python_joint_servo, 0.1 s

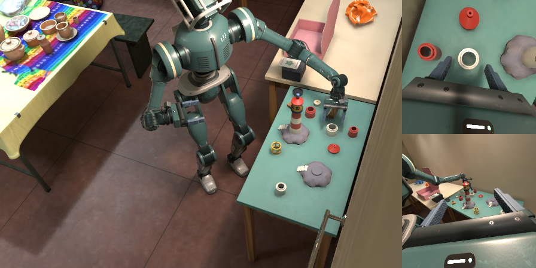R joints 9 29 27 123 -67 87 -46, 370 -221 402, 27 96 -8, 96 -27 11, 110. L joints 31 46 -21 67 -111 73 -50, 541 415 75, 30 -30 -90, -70 -72 0, 77. Torso joints 444. Base. Camera 1517 -645 1713, -60 22 -77, 48 87 -13
right.servo_j([0.159, 0.509, 0.465, 2.142, -1.165, 1.520, -0.796])
right.gripper.move(0.110)
left.servo_j([0.534, 0.797, -0.365, 1.161, -1.946, 1.276, -0.878])
left.gripper.move(0.077)
torso.move(0.444)
base.move(0.000, 0.000, 0.000)

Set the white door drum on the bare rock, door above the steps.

left.servo_j([0.539, 0.796, -0.366, 1.153, -1.943, 1.279, -0.889])
